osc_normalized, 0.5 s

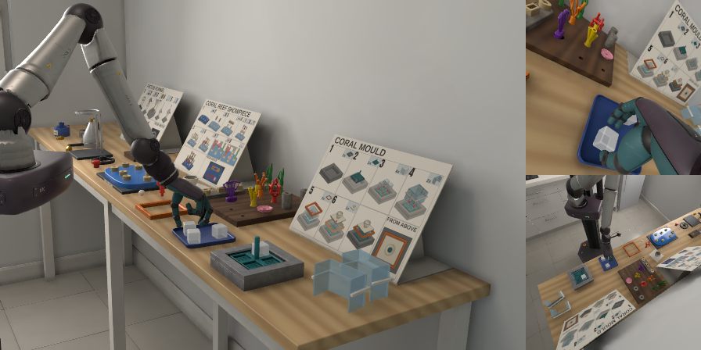R 393 314 39, 0 0 -100, 93 36 0, 44, tips 14 17 124, 24 76 126, 6 77 125, -10 40 66, -21 39 60. Base. Camera 754 -1174 573, -11 96 -25, 99 12 3

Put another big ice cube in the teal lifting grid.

[0.000, 0.000, 0.000, 0.000, 0.000, 0.000, 0.70, 0.002, 0.028, 0.000, 0.000, -0.050, 0.001, 0.000, -0.049, 0.000, 0.000, 0.000, 0.000, 0.000, 0.000, 0.000, 0.000, 0.000, 0.000]
